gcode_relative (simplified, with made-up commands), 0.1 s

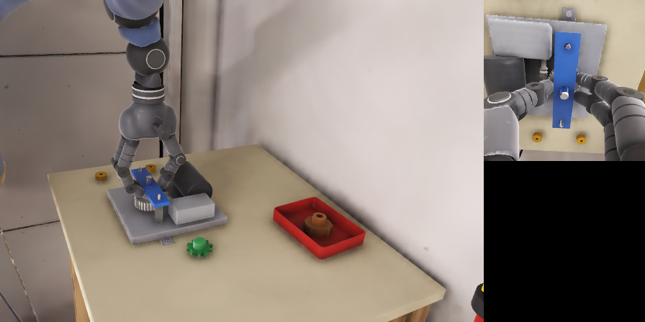R 490 -38 922, 0 0 -100, -95 -30 0, 31, tips 0 -28 176, 15 26 178, -15 26 178. Camera 486 -861 1371, 21 88 -43, 98 -19 8

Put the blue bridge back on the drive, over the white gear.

G91 G1 X0.0 Y0.0 Z0.0 A0.0 B0.0 C0.0 S36.1
